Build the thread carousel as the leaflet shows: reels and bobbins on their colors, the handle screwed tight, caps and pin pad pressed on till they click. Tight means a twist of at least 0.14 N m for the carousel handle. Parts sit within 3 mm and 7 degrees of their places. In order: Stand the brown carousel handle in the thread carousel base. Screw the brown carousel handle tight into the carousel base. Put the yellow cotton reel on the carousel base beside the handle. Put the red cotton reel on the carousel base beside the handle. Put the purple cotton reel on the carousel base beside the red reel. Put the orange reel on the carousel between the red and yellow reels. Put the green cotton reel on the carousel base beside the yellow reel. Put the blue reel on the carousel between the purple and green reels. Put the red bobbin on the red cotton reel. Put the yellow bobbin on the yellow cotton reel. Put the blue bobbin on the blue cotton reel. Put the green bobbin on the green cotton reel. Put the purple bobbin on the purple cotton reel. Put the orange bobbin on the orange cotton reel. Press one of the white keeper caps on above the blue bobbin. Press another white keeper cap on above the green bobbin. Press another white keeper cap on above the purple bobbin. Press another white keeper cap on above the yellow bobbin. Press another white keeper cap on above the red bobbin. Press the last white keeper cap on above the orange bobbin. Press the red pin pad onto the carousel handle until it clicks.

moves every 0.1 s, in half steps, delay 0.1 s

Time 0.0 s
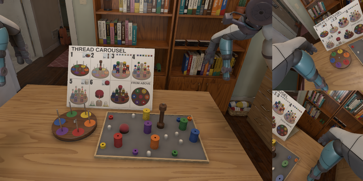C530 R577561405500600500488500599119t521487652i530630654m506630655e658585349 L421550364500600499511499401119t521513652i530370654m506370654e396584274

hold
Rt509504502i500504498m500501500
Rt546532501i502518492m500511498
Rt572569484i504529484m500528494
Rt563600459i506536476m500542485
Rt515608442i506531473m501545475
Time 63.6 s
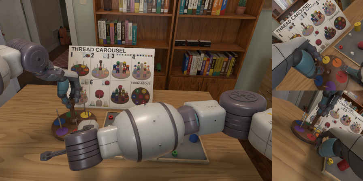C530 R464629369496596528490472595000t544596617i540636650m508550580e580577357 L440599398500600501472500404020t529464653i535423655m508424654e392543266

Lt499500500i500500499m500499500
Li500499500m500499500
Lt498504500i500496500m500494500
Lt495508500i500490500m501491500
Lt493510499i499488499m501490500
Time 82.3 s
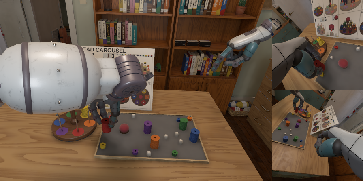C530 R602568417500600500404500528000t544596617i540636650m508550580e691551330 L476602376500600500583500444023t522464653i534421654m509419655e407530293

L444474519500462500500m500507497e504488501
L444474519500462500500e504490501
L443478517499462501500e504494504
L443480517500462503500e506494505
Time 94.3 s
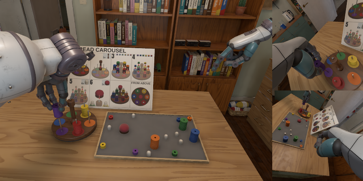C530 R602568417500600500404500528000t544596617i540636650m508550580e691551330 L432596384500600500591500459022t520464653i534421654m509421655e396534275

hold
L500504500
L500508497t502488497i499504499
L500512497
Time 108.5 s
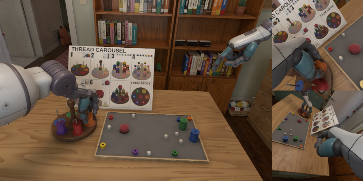C530 R602568417500600500404500528000t544596617i540636650m508550580e691551330 L456614397500600500480500402040t521472653i534412655m509412655e393547273

L507462498t500503500i500497500m500497500
L517466499
L538468500
L558472502e514476526
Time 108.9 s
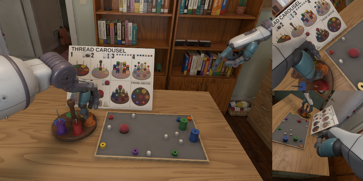C530 R602568417500600500404500528000t544596617i540636650m508550580e691551330 L460607397500600501480501402045t521475653i534409655m509409655e394545274

L582476500
L599480500499498501500
L609486501e532478560
L612490501500498500500e536472561
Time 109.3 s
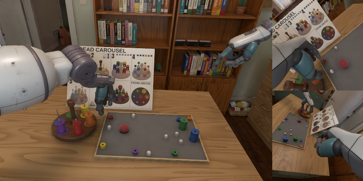C530 R602568417500600500404500528000t544596617i540636650m508550580e691550330 L479603397500600500481500402046t521475653i534409655m509409655e399540284

L612492501e542478567
L613494499500498500500e545478566
Re500498500 L612496501e550478569
L613500499500498500500e553480569
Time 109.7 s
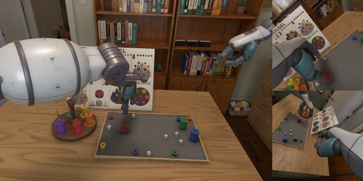C530 R602568417500600500404500528000t544596617i540636650m508550580e691550330 L499601397500600500483500402046t521475653i534409655m509409655e406536294

L613496502e556484569
L613502499e565484571
L612504501499498499500e569484570
L612504501e574488570
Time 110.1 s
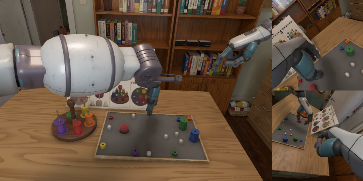C530 R602568417500600500404500528000t544596617i540636650m508550580e691550330 L522601397500600500483500401046t521475653i534409655m509409655e418533308

L609508501501498499500e571494564
L605512499e573496560
L592516498e571496553
L576520500
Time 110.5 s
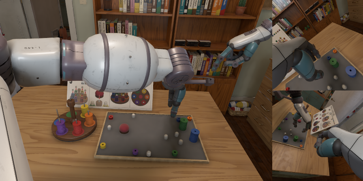C530 R602568417500600500404500528000t544596617i540636650m508550580e691550330 L546604397500600500485500401046t521475653i534409655m509409655e437530325

L557526501500498500500
L537530499
L518528501
L506524500
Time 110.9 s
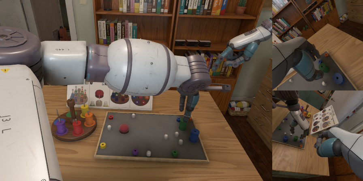C530 R602568417500600500404500528000t544596617i540636650m508550580e691550330 L555609397500600500486500401046t521475653i534409655m509409655e444532330

L500516500
hold
hold
hold
L500508500
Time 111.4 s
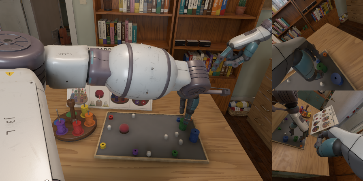C530 R602568417500600500404500528000t544596617i540636650m508550580e691550330 L555611397500600500486500401046t521475653i534409655m509409655e444534331

L497516500
L497522500e499508501
L499522501e503506503
L500520500e502506504
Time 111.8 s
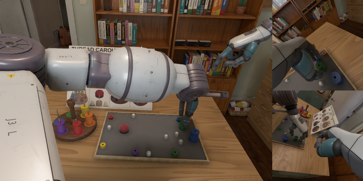C530 R602568417500600500404500528000t544596617i540636650m508550580e691550330 L555615398500600500486500401046t521475653i534409655m509409655e444536331

L501518499t500498500i500503500m500502500
L500510500t500494500i500506500m500506500
L500508500t500491500i500509500m500509500
Lt500489500i500511500m500511500
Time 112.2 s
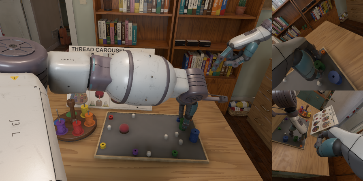C530 R602568417500600500404500528000t544596617i540636650m508550580e691550330 L555618398500600500486500401035t521470653i534414655m509414655e445537331

Lt500489500i500511500m500511500
Lt500497500i500506500m500506500
Lt500500499i499502499m500501499
Lt501494498i499503499m500503498
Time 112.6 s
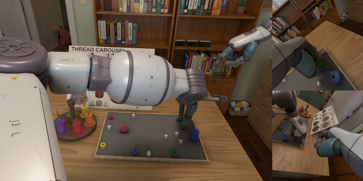C530 R602568417500600500404500528000t544596617i540636650m508550580e691550330 L555618398500600500486500401025t521466654i534422655m509421655e445537331

Lt501489497i499504498m500504497
Lt501488497
Lt501487497i499506498m500506498
Lt501488497
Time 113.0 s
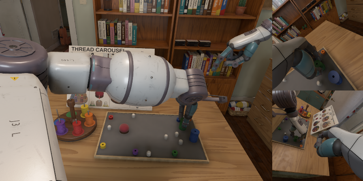C530 R602568417500600500404500528000t544596617i540636650m508550580e691550330 L555618398500600500486500401023t521465653i534422655m509421654e445537331

hold
hold
L500488500
L494476500
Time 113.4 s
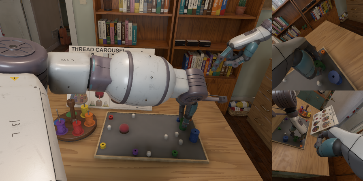C530 R602568417500600500404500528000t544596617i540636650m508550580e691550330 L555618398500600500486500401023t522464653i534422655m509421655e445537331

L482464502500502500500
L463462504e467478474
L439462506500504500500e452482463
L420462510500504500500e436484451
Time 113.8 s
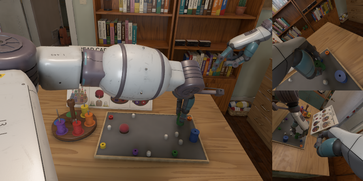C530 R602568417500600500404500528000t544596617i540636650m508550580e691550330 L548610398500600500484500401023t522464653i534422655m509421655e438534327

L404464512500506500500e427494443
L397466510500506500500e427492437
L393472509500506500500e429502436
L393472512500506500500e436502437
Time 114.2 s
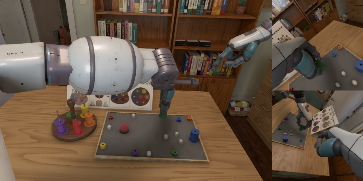C530 R602568417500600500404500528000t544596617i540636650m508550580e691550330 L527603401500600501480501402023t522464653i534422655m509421655e424532314

L391474513499506501500e440506438
L391476513497506500500e444504437
L391476513499506499500e447506437
L390480512500506500500e451514441
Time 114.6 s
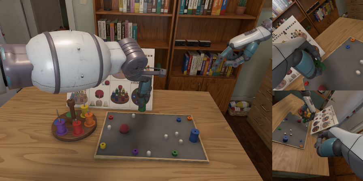C530 R602568417500600500404500528000t544596617i540636650m508550580e691551330 L505598403500600500475500403023t522464653i534422655m509421655e412534301

L390476512500506500500e457510443
L390482512499506501500e462514447
L391482513500506500500e466510449
L391482513500506500500
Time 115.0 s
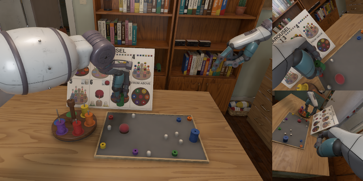C530 R602568417500600500404500528000t544596617i540636650m508550580e691550330 L482594406500600500471500404023t522464653i534422655m509421655e404536290

L390482512500506500500
L390484512499506501500
L389486514499506501500e482514469
L391490513500506500500e485510472
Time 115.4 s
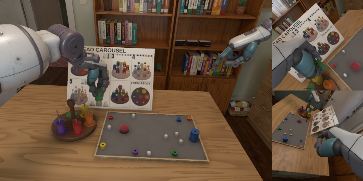C530 R602568417500600500404500528000t544596617i540636650m508550580e691550330 L460591408500600500467500406023t522464653i534422655m509421655e399540282

L397492513500506500500e488510478
L403496510500504500500e490512482
L417502510500504500500e494510492
L431508509e496508493
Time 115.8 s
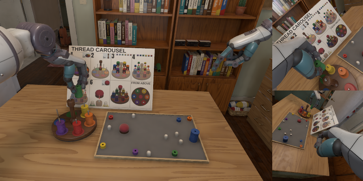C530 R602568417500600500404500528000t544596617i540636650m508550580e691550330 L440590410501600500463500407023t522464653i534422655m509421655e396542279

L453518506499502501500
L469522504
L487526502
L494522500501500501500
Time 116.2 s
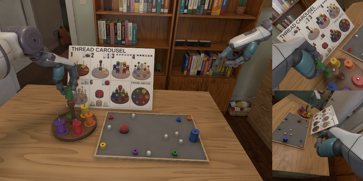C530 R602568417500600500404500528000t544596617i540636650m508550580e691550330 L432594411500600499462499407023t522464653i534422655m509421655e396544278

L500514500
hold
hold
hold
L500504500
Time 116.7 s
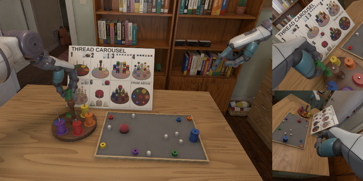C530 R602568417500600500404500528000t544596617i540636650m508550580e691550330 L432596411500600500462500407023t522464653i534422655m509421655e396545278

L499508501
L497512503
L499514501
L500514500
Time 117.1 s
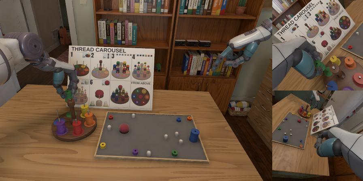C530 R602568417500600500404500528000t544596617i540636650m508550580e691550330 L432597412500600500462500407023t522464653i534422655m509421655e396545278

L500512500
L500508500
hold
hold
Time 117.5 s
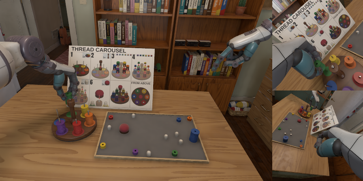C530 R602568417500600500404500528000t544596617i540636650m508550580e691550330 L432600412500600500462500407023t522464653i534422655m509421655e396546278

hold
L500510500
L500524500
L500538500e499506499
L500544500e500508503
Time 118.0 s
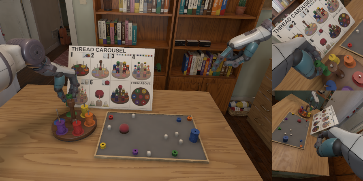C530 R602568417500600500404500528000t544596617i540636650m508550580e691550330 L432604412500600500462500407023t522464653i534422655m509421655e396548278

L501542501e500508503
L500542500
L500536500
L500528500
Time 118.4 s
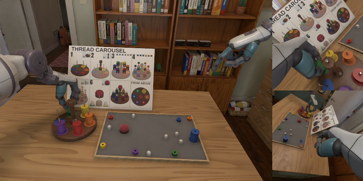C530 R602568417500600500404500528000t544596617i540636650m508550580e691550330 L432612412500600500462500407023t522465653i534422655m509421655e396549278

L500518500
L500510500t500491498i500504499m499505498
Lt500497500i500501500m500502500
Lt500501500i500499500m500499500
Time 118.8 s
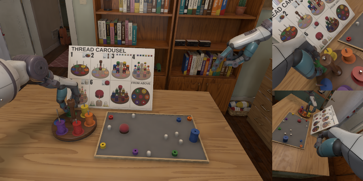C530 R602568417500600500404500528000t544596617i540636650m508550580e691550330 L432615412500600500462500407023t521465653i534422655m509421655e395551278

hold
Li500499500m500499500
Lt500501500i500499500m500499500
Lt500503500i500497500m500497500
Lt500507500i500492500m500491500
Lm500493500
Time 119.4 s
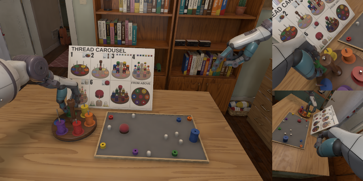C530 R602568417500600500404500528000t544596617i540636650m508550580e691550330 L432615412500600500462500407032t521469653i534417655m509416655e395551279

Lt500503500
hold
Lt500499500
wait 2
L500484500
L500464500
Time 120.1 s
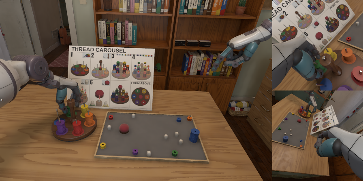C530 R602568417500600500404500528000t544596617i540636650m508550580e691550330 L432614412500600500462500407040t521472653i534412655m509412655e395551278

L500440500
L501430499t500501500i499498500m500499500e501476499
L503426500t500503500i499497500m500497500e501472499
L507434498e504474501
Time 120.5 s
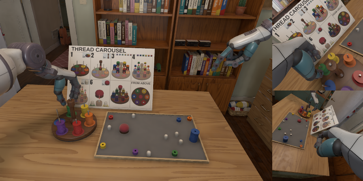C530 R602568417500600500404500528000t544596617i540636650m508550580e691550330 L432601412500600500462500407042t521473653i533411655m509411655e396546278

L522444494i500498500e503480500
L542450490499496499500e503480500
L569456485500494500500e503480500
L590462480500492500500e504478501
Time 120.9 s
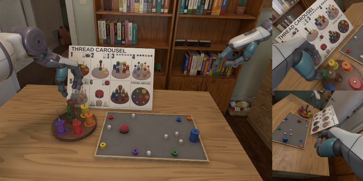C530 R602568417500600500404500528000t544596617i540636650m508550580e691550330 L440590410500600500464500407045t521475653i533409655m509409655e396542278

L605474475500492500500e509476511
L610482474500490500500e510474512
L612492474500490500500e513474518
L614498472500490500500
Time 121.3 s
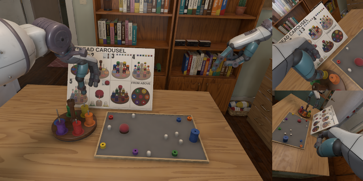C530 R602568417500600500404500528000t544596617i540636650m508550580e691550330 L462586405500600500471500404045t521475653i533409655m509409655e398537280

L614498472500492500500
L612500474500492500500e524478536
L614504475499492499500e528472540
L614506475499490499500
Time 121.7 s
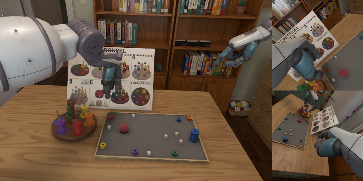C530 R602568417500600500404500528000t544596617i540636650m508550580e691550330 L486586399500600500477500403045t521475653i533409655m509409655e403532287

L612508474500490500500
L614510472500490500500e541478555
L614512472500492500500e546474557
L612512474500492500500e556476563
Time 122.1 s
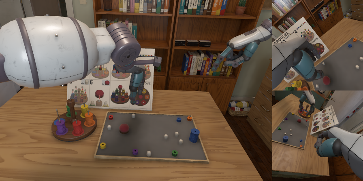C530 R602568417500600500404500528000t544596617i540636650m508550580e691550330 L509588394500600500484500401045t521475653i533409655m509409655e412528299

L612516474500490500500e560478565
L611518475500490500500e569476567
L612520474500492500500e573482568
L611522475500492500500e580486570
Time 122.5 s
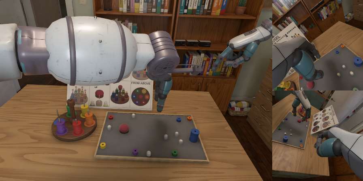C530 R602568417500600500404500528000t544596617i540636650m508550580e691550330 L529591389500600500490500401045t521475653i533409655m509409655e421524309

L610530474500492500500e586492569
L605536475501492499500e586492564
L595546477501492499500
L580550482500494500500
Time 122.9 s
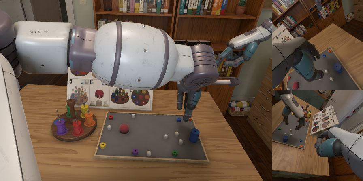C530 R602568417500600500404500528000t544596617i540636650m508550580e691550330 L554599383500600500497500400045t521475653i533409655m509409655e443522326

L556554487500496500500
L534552490e535524527
L514544497500498500500e513518515
L504532498e506512508
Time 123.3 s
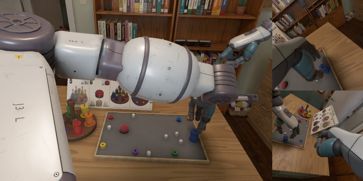C530 R602568417500600500404500528000t544596617i540636650m508550580e691550330 L562609381500600500499500400045t521475653i533409655m509409655e451527332

L500516500
hold
hold
L500508500
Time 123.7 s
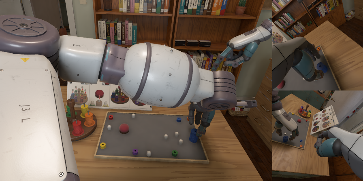C530 R602568417500600500404500528000t544596617i540636650m508550580e691550330 L562611381499600500499500400045t521475653i533409655m509409655e452528333

L500516500
L500522500
L500522500
L500520500
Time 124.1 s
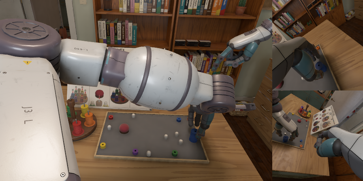C530 R602568417500600500404500528000t544596617i540636650m508550580e691550330 L562615381499600500499500400045t521475653i533409655m509409655e452529333

L500516500t500498500i500502499m500503499
L501510501t500495500i500506499m500506499
L500506500t500491500i500509500m500509500
L500504500t500489500i500510500m500511500
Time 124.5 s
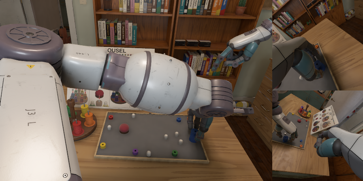C530 R602568417500600500404500528000t544596617i540636650m508550580e691550330 L562618381499600500499500400036t521470653i533414654m509414654e452532334

Lt500490500i500510500m500511500
Lt500490500i500510500m500511500
Lt500500499i500499500m500501499
Lt501495498i500499499m499502498
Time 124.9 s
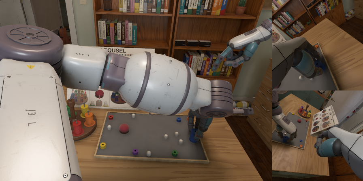C530 R602568417500600500404500528000t544596617i540636650m508550580e691550330 L562618381499600500499500400024t521466654i534422655m510422656e452532334

Lt501489496i499501498m499503496
Li499503499m499505498
Lt501489498i499505499m500506498
Lt500491498m500507498
